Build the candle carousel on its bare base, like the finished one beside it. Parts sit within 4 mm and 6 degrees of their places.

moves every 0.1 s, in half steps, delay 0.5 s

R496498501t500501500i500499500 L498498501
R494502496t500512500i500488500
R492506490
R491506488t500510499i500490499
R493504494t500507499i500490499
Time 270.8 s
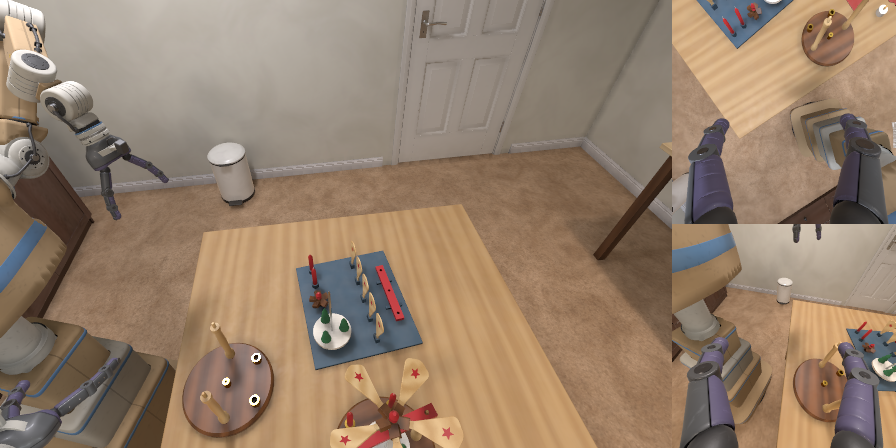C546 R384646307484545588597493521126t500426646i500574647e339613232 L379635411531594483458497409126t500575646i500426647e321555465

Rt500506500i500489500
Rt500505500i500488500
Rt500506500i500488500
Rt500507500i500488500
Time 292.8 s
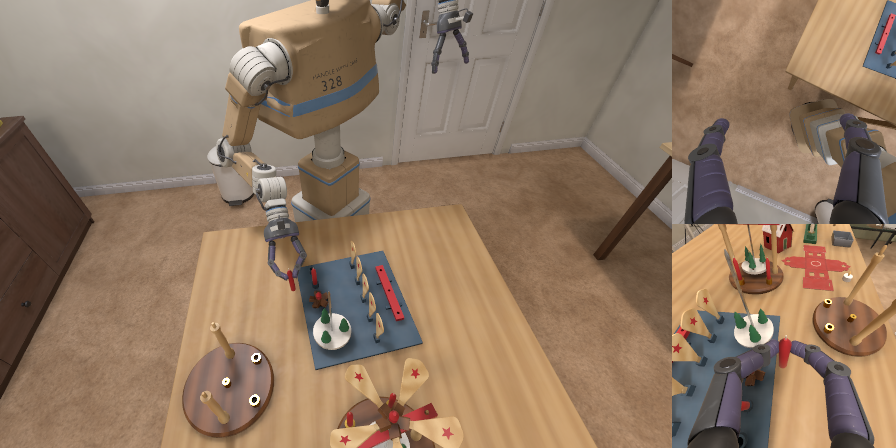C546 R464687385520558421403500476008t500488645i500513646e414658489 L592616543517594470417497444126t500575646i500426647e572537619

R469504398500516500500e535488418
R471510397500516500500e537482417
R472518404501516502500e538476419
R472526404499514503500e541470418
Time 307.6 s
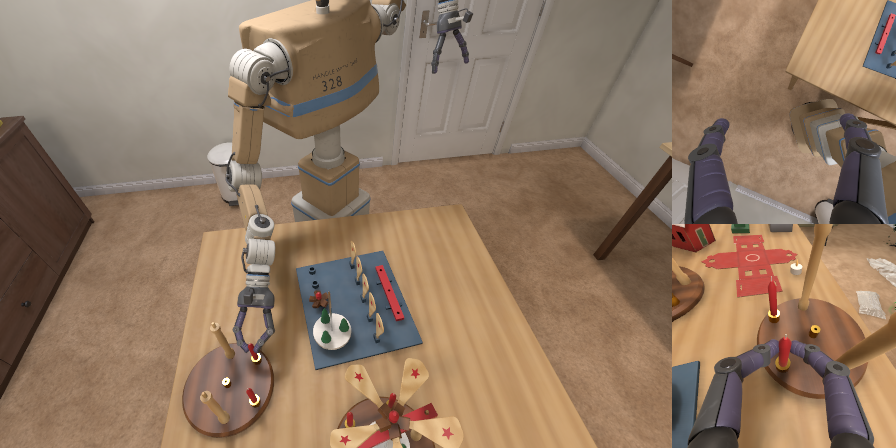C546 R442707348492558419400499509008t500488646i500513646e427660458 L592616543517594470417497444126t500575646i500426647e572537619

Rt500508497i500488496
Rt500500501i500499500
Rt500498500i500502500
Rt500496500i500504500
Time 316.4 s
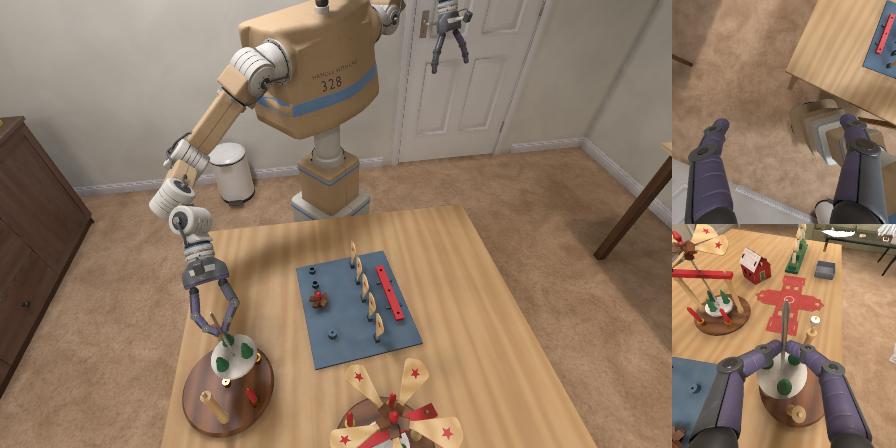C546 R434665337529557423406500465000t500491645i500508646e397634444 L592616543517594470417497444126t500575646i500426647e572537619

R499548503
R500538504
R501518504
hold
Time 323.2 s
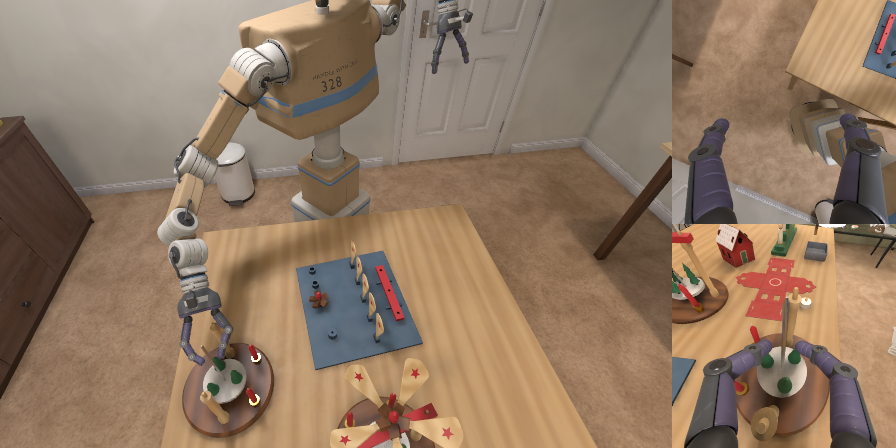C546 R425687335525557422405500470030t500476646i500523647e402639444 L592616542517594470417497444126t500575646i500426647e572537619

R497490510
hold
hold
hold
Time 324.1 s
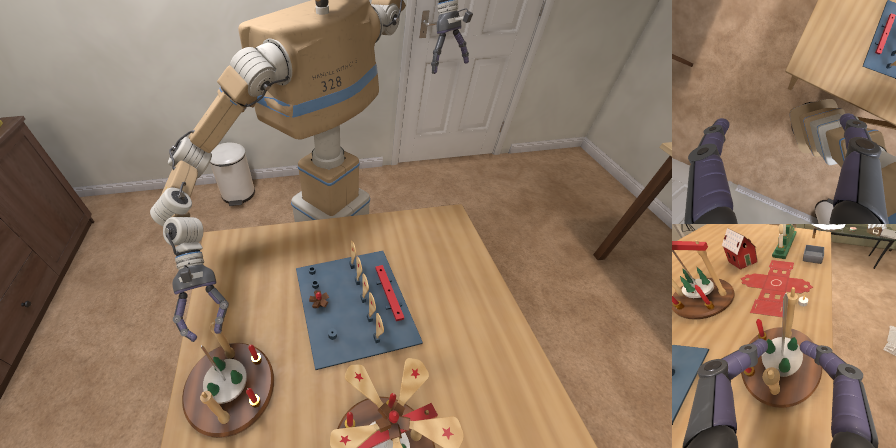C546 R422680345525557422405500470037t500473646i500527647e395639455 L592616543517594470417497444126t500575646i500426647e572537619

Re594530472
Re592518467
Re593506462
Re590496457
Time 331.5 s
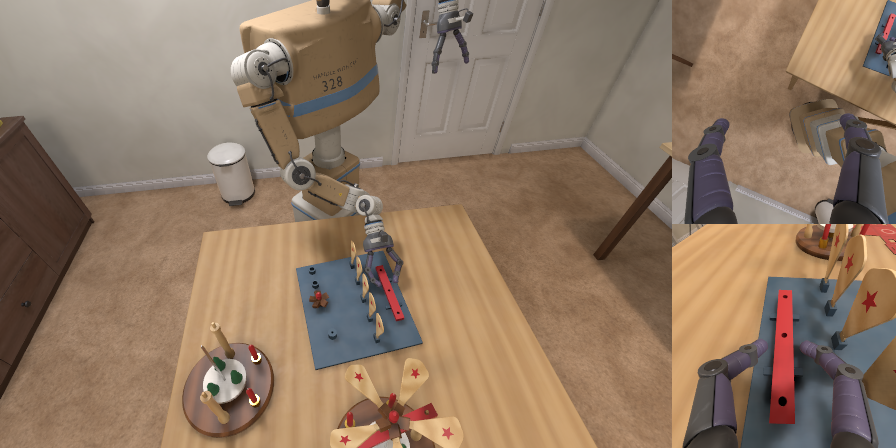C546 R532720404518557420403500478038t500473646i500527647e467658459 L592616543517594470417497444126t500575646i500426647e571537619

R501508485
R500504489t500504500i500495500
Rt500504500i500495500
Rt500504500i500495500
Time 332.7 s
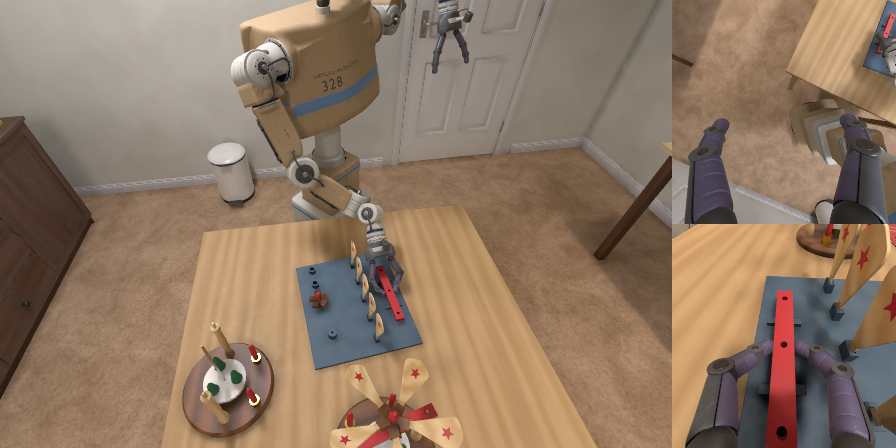C546 R533724399519557420403500478021t500481647i500518647e470657459 L592616543517594470417497444126t500575646i500426647e571537619

R498494501
R497476499
R497452497
R495424493500502500500
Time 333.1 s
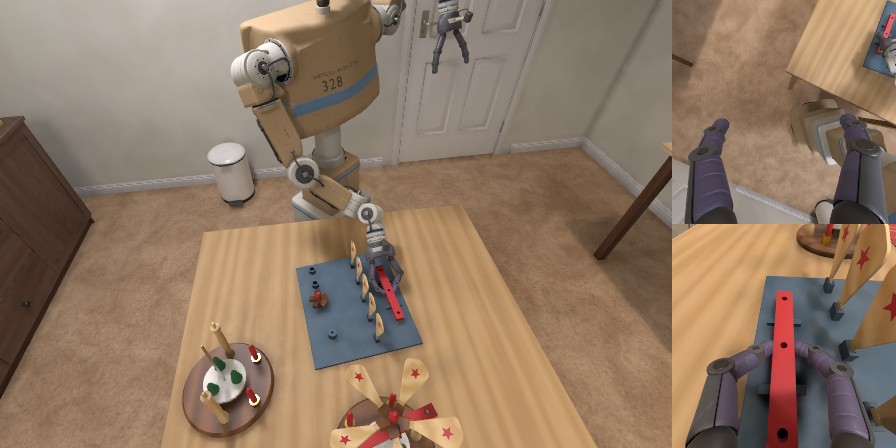C546 R533724399519557420403500478018t500482645i500516646e470657459 L592616543517594470417497444126t500575646i500426647e571537619

R498400488
R497390480500502500500
R496388472e504470443
R492390462498504501500e511460438
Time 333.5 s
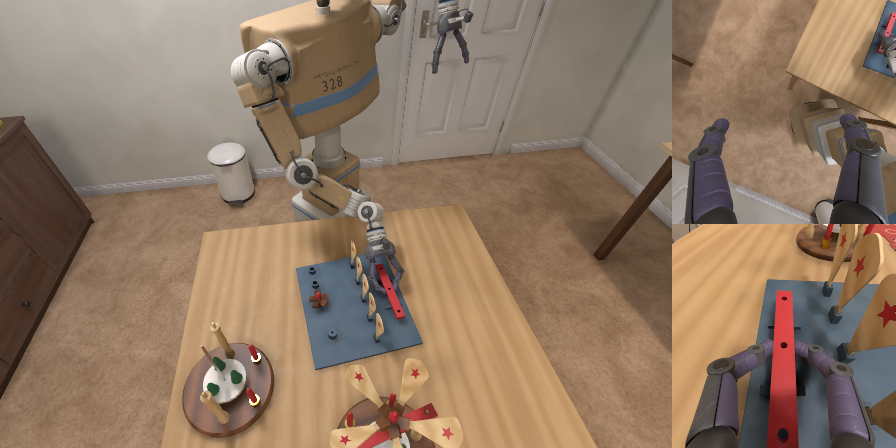C546 R533721399519557420403500478018t500482645i500516646e469657458 L592616543517594470417497444126t500575646i500426647e571537619

R491392454e515452434
R489396444e508442426
R486402437500504500500e494436423
R479408429e475444435
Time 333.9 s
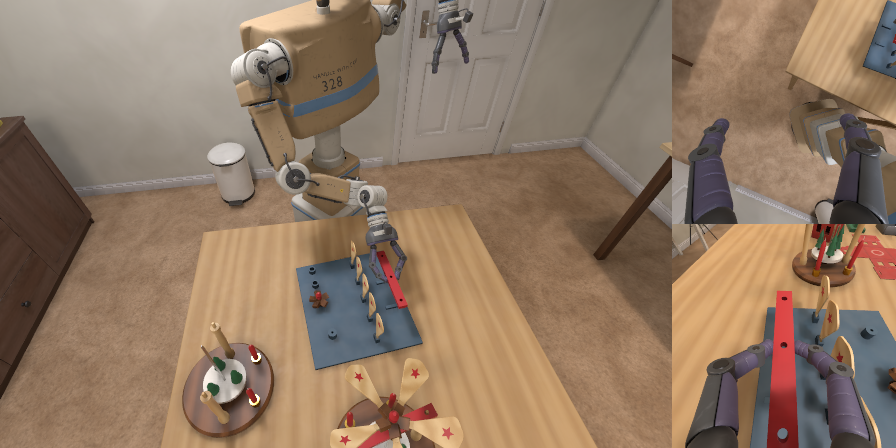C546 R533701396518558420402500478018t500482645i500516646e465655450 L592616543517594470417497444126t500575646i500426647e571537619

R475412424e466468457
R472420421500502500500e468494484
R466426417
R461436414498502501500
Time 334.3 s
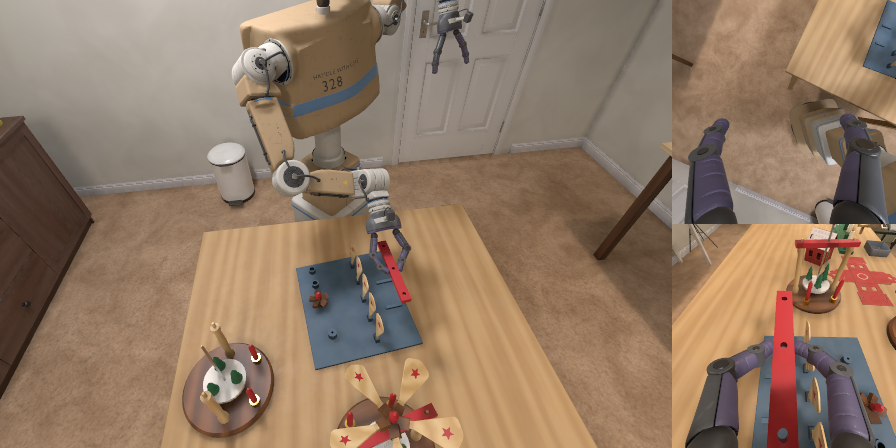C546 R532679386517557420402500480018t500482645i500516646e466646436 L592616543517594470417497444126t500575646i500426647e571537619

R453442411
R446452414497502499500
R437460413
R427468417499504498500
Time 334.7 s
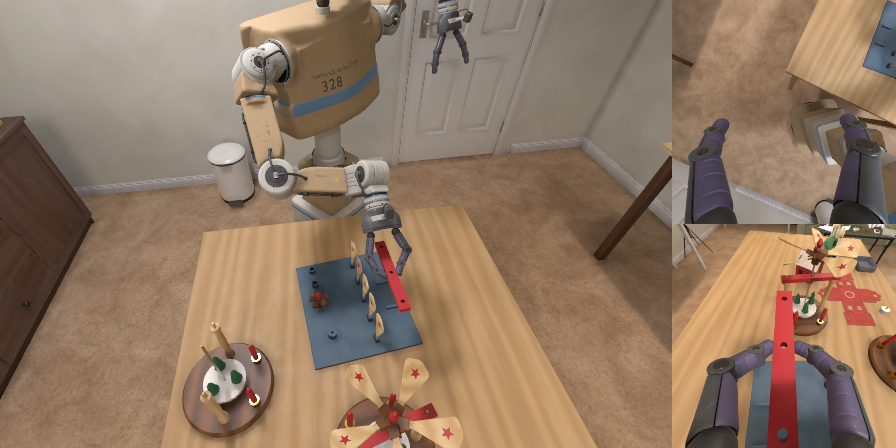C546 R527662369515558420402500482018t500482645i500516646e460638426 L592616543517594470417497444126t500575646i500426647e571537619

R419474422
R412482433498502501500
R404488440498502501500
R400496451e484508502
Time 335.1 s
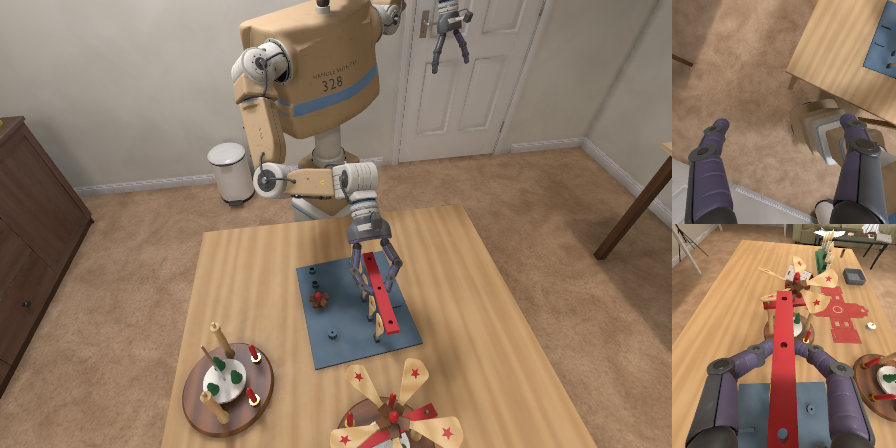C546 R516651350514558419401499483018t500482645i500516646e458641428 L592616543517594470417497444126t500575646i500426647e571537619

R394502459497504499500
R390506469
R390510480
R389516491500502500500
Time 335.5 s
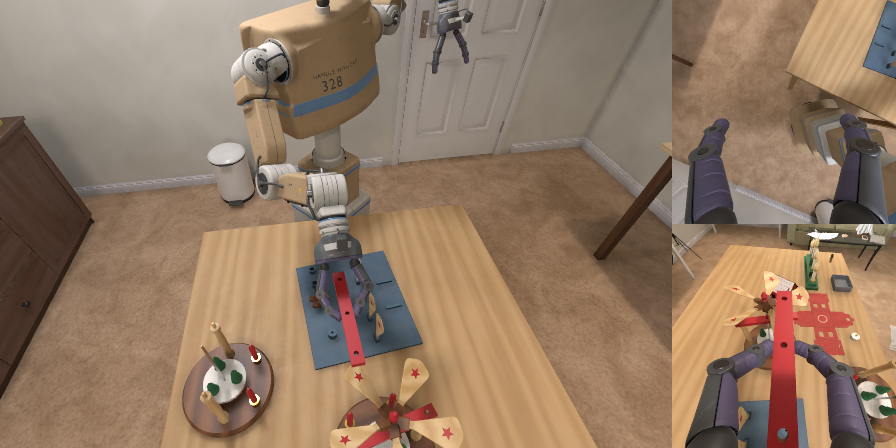C546 R499647334512558419401499484018t500482645i500516646e458643430 L592616543517594470417497444126t500575646i500426647e571537619

R386520499500504500500
R387522507
R391526512500504500500
R389528519
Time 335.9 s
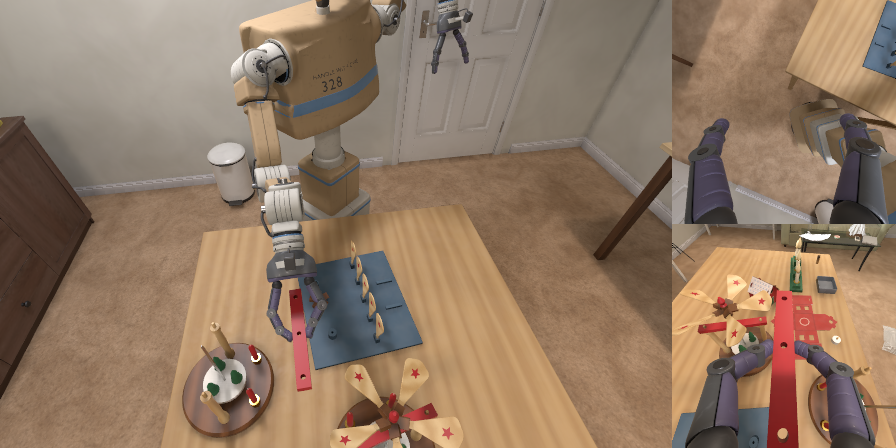C546 R477648326512557419401500486018t500482645i500516646e455645432 L592616543517594470417497444126t500575646i500426647e571537619

R393532524e488508509
R399538528501504502500e486508508
R408542529e488506507
R440538523e492506507
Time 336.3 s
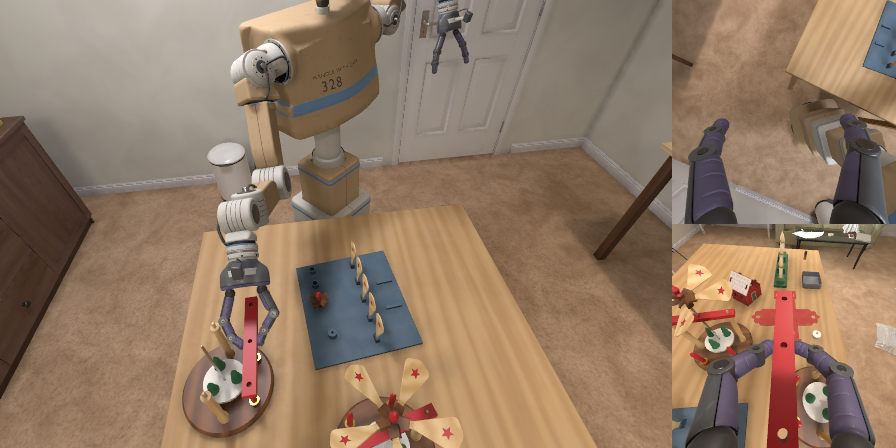C546 R453653326511557419401500487018t500482645i500516646e453648434 L592616543517594470417497444126t500575646i500426647e571537619

R467532515e492508507
R490518506e494506507
hold
hold
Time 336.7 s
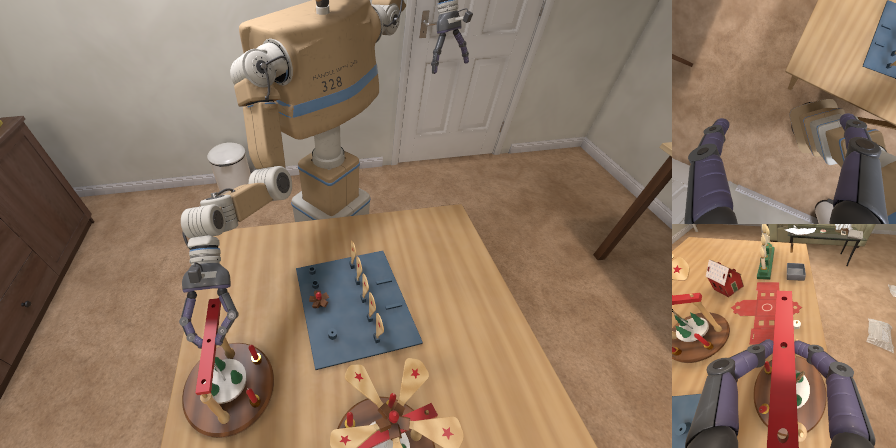C546 R432661330509557418401499489018t500482645i500516646e452649436 L592616543517594470417497444126t500575646i500426647e571537619

hold
hold
hold
R500496504
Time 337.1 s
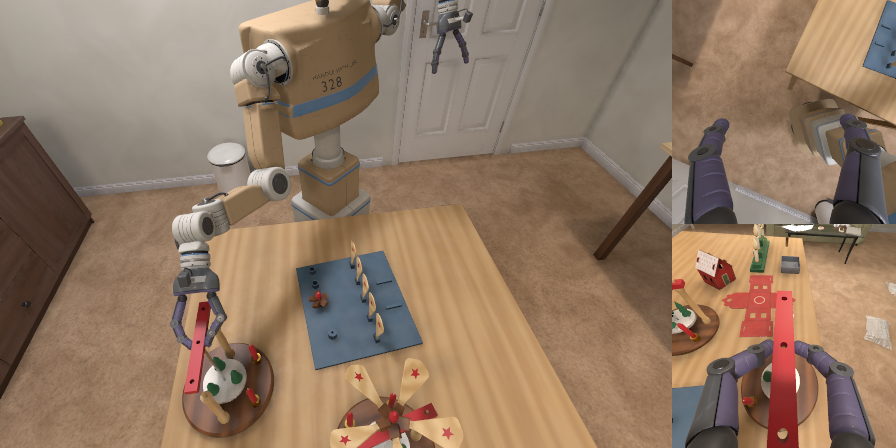C546 R425668333508557418401499489018t500482645i500516646e451651437 L592616543517594470417497444126t500575646i500426647e571537619

R500496506
hold
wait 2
R499498503
R499502503
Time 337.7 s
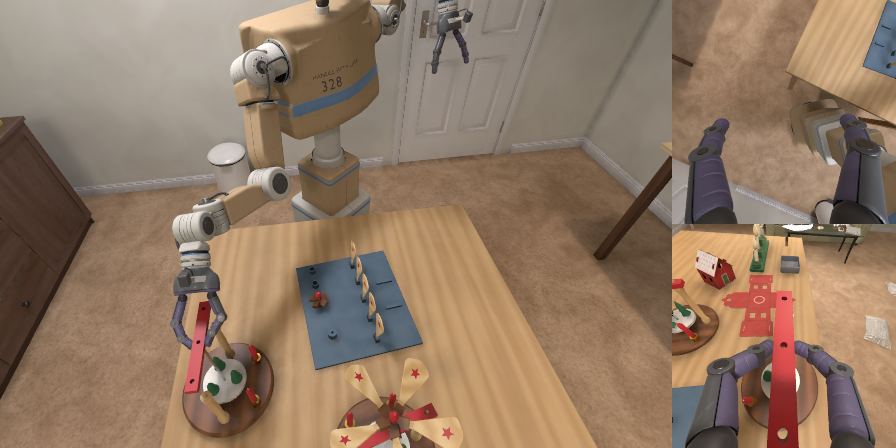C546 R426668333508557419401499489018t500482645i500516646e451651438 L592616543517594470417497444126t500575646i500426647e571537619

R499506503
R501506502
R501504502
R499502503
R499504503
R499506503
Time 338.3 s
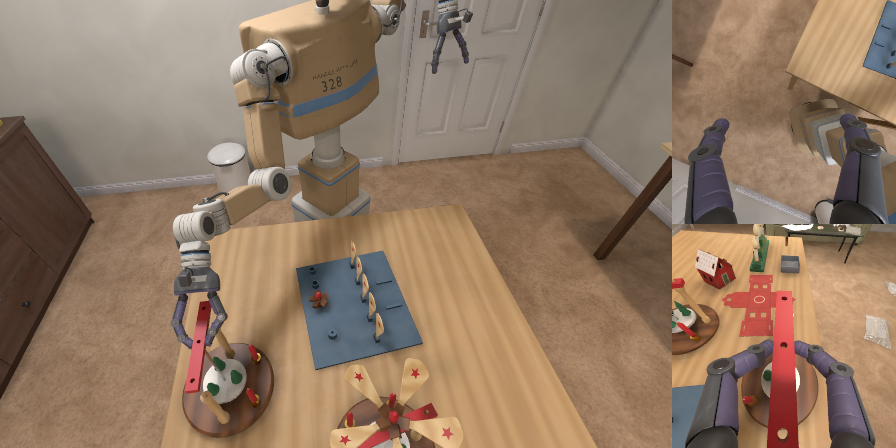C546 R426668333508557419401499489018t500482645i500516646e451651438 L592616543517594470417497444126t500575646i500426647e571537619

R499508503
R499508503
R501508502
R501508504
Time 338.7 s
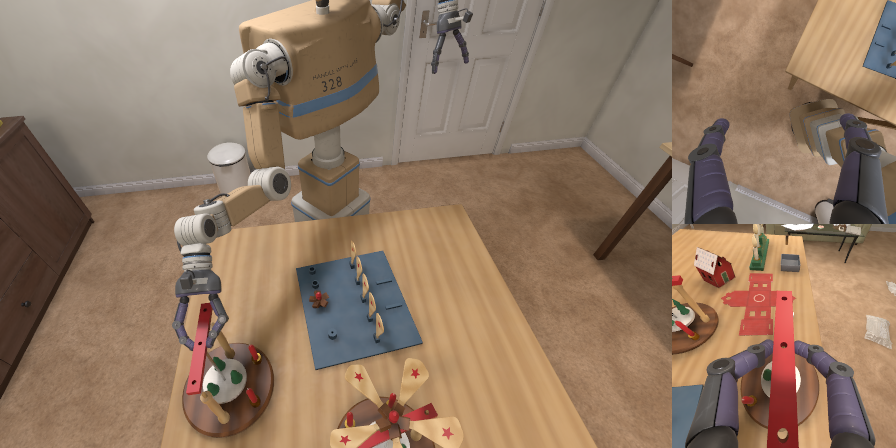C546 R426670333508557419401499489018t500482645i500516646e450651438 L592616543517594470417497444126t500575646i500426647e571537619

R500508504
R499508503
R498508501
R499508503
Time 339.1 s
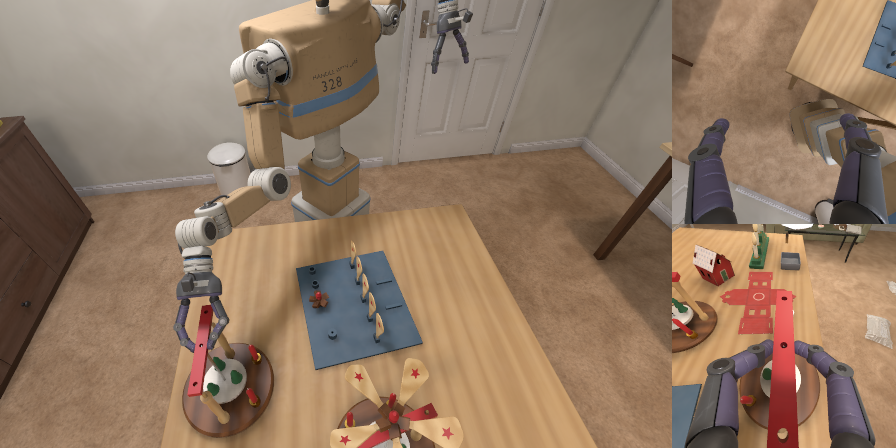C546 R426672333508557419401499489018t500482645i500516646e450652439 L592616543517594470417497444126t500575646i500426647e571537619

R499508503
R499508503
R499508503
R499508503
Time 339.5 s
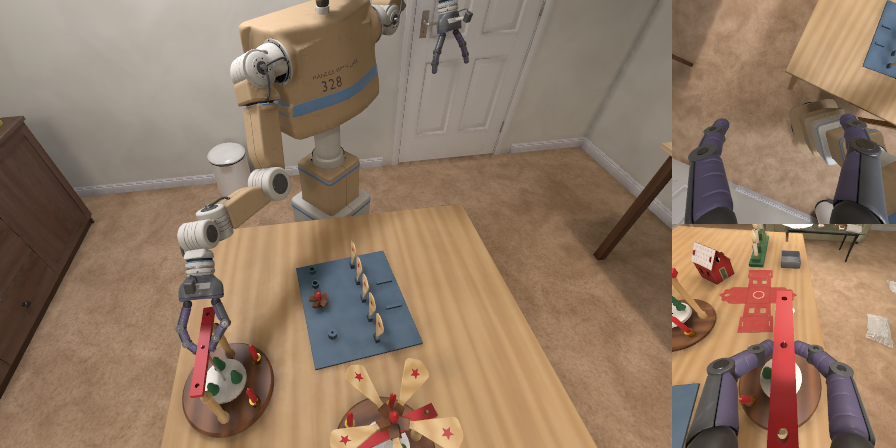C546 R426675333508557419401499489018t500482645i500516646e450652440 L592616543517594470417497444126t500575646i500426647e571537619

R499508503
R499508503
R499508503
R499508503
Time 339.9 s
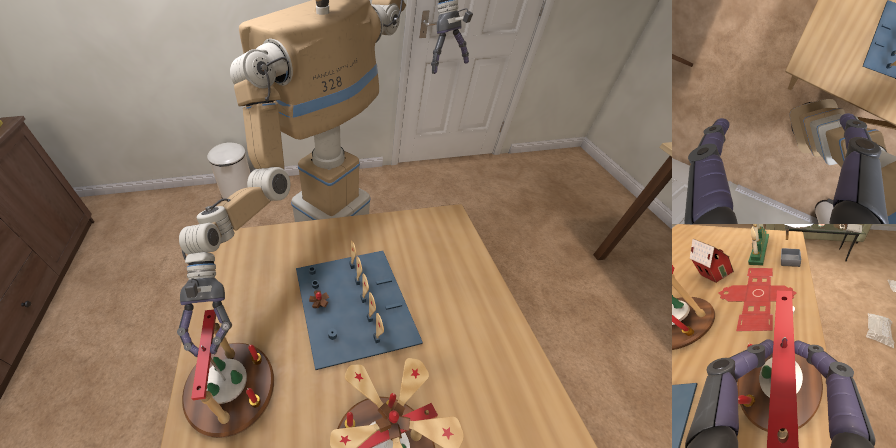C546 R426677333508557419401499489018t500482645i500516646e450653440 L592616543517594470417497444126t500575646i500426647e571537619

R499508503
R499508503
R499508503
R499508503
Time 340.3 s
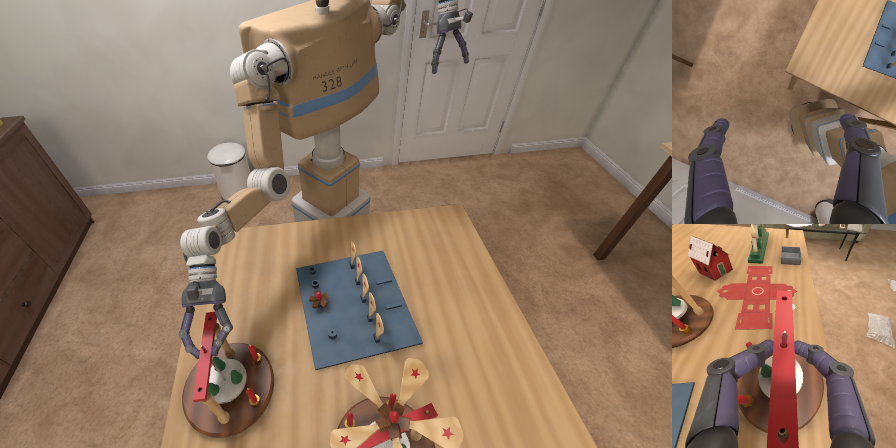C546 R426680333508557419401499489018t500482645i500516646e449653441 L592616543517594470417497444126t500575646i500426647e571537619

R499508503
R499508503
R501506502
R501504502
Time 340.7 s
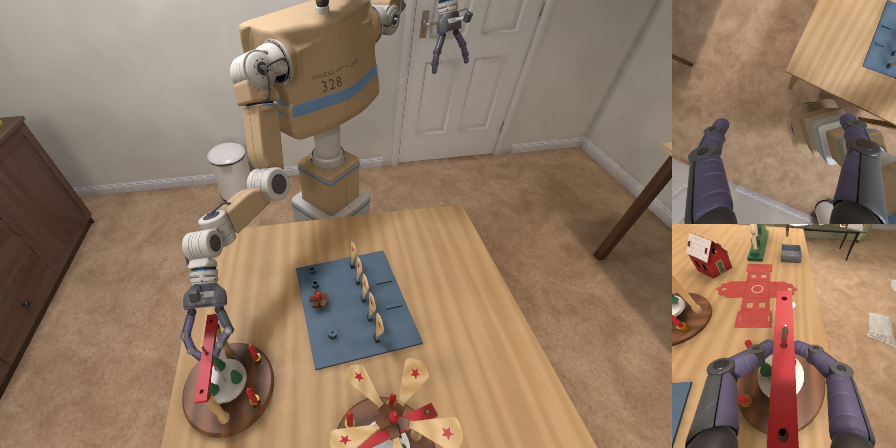C546 R426682333508557418401499489018t500482645i500516646e449653441 L592616543517594470417497444126t500575646i500426647e571537619

R499502503
hold
hold
hold
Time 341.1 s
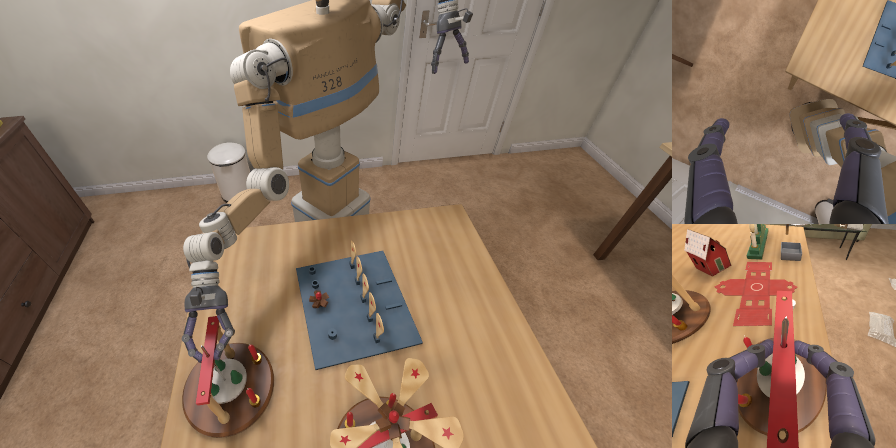C546 R425685333508557419401499489018t500482645i500516646e448654442 L592616543517594470417497444126t500575646i500426647e571537619

Rt500510496i500483493
Rt500499500i500499500
Rt500498500i500502500
Rt500496500i500504500
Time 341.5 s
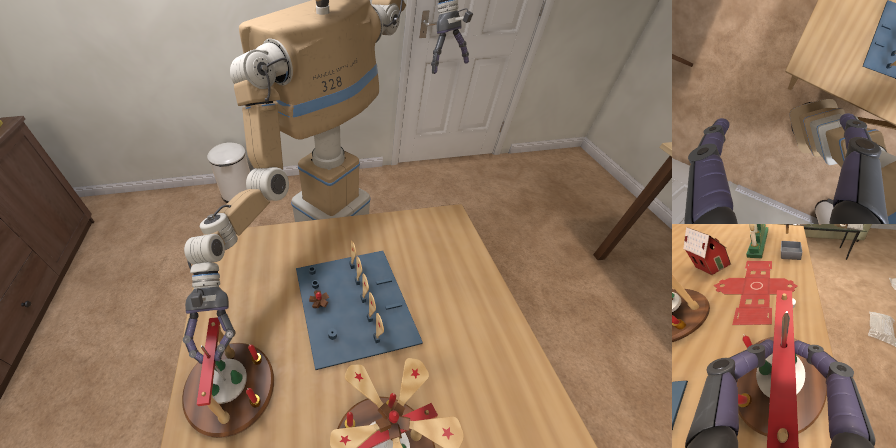C546 R425686333508557418401499489018t500482645i500517646e448654442 L592616543517594470417497444126t500575646i500426647e571537619

Rt500492500i500510500
Rt500492501i500510500
Rt500496501i500506500
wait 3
R499488515t500502499i500497499
